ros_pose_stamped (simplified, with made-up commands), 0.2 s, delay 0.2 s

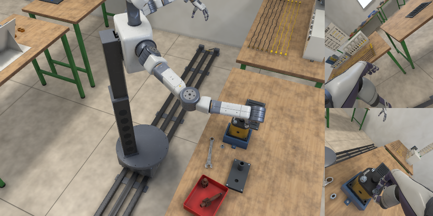R 478 -636 182, 1 0 -100, 47 88 1, 6, tips 15 31 124, 15 62 126, 7 43 74, -10 40 66, -21 39 59. L 647 424 216, 0 0 -100, -76 65 0, 96, tips 15 10 123, 21 -103 125, 4 -104 126, -13 -104 122, -29 -103 103. Base. Camera -216 -1457 1372, 19 66 -73, 95 -30 -3
right_pose: {position: {x: 0.4780, y: -0.6355, z: 0.1824}, orientation: {x: 0.244, y: 0.970, z: 0.004, w: 0.006}}
right_gripper: {position: 0.0061}
right_thumb: {thumb_x: 0.0154, thumb_y: 0.0313, thumb_z: 0.1241}
right_index: {index_x: 0.0154, index_y: 0.0616, index_z: 0.1255}
right_middle: {middle_x: 0.0066, middle_y: 0.0431, middle_z: 0.0737}
right_ring: {ring_x: -0.0096, ring_y: 0.0402, ring_z: 0.0662}
right_little: {little_x: -0.0212, little_y: 0.0388, little_z: 0.0592}
left_pose: {position: {x: 0.6466, y: 0.4244, z: 0.2165}, orientation: {x: -0.417, y: 0.909, z: 0.000, w: 0.002}}
left_gripper: {position: 0.0960}
left_thumb: {thumb_x: 0.0149, thumb_y: 0.0098, thumb_z: 0.1234}
left_index: {index_x: 0.0208, index_y: -0.1033, index_z: 0.1249}
left_middle: {middle_x: 0.0039, middle_y: -0.1044, middle_z: 0.1257}
left_ring: {ring_x: -0.0126, ring_y: -0.1037, ring_z: 0.1221}
left_little: {little_x: -0.0285, little_y: -0.1026, little_z: 0.1033}
base: {forward: 0.0000, left: 0.0000, turn_left: 0.000}

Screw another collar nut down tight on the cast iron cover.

right_pose: {position: {x: 0.4760, y: -0.6350, z: 0.1832}, orientation: {x: 0.238, y: 0.971, z: -0.001, w: -0.001}}
right_gripper: {position: 0.0000}
right_thumb: {thumb_x: 0.0162, thumb_y: 0.0418, thumb_z: 0.1214}
right_index: {index_x: 0.0175, index_y: 0.0509, index_z: 0.1225}
right_middle: {middle_x: 0.0066, middle_y: 0.0432, middle_z: 0.0708}
right_ring: {ring_x: -0.0096, ring_y: 0.0402, ring_z: 0.0632}
right_little: {little_x: -0.0212, little_y: 0.0388, little_z: 0.0571}
left_pose: {position: {x: 0.6455, y: 0.4248, z: 0.2170}, orientation: {x: -0.417, y: 0.909, z: 0.000, w: 0.002}}
left_thumb: {thumb_x: 0.0149, thumb_y: 0.0099, thumb_z: 0.1234}
left_index: {index_x: 0.0207, index_y: -0.1033, index_z: 0.1249}
left_middle: {middle_x: 0.0039, middle_y: -0.1045, middle_z: 0.1256}
left_ring: {ring_x: -0.0125, ring_y: -0.1038, ring_z: 0.1221}
left_little: {little_x: -0.0284, little_y: -0.1027, little_z: 0.1033}
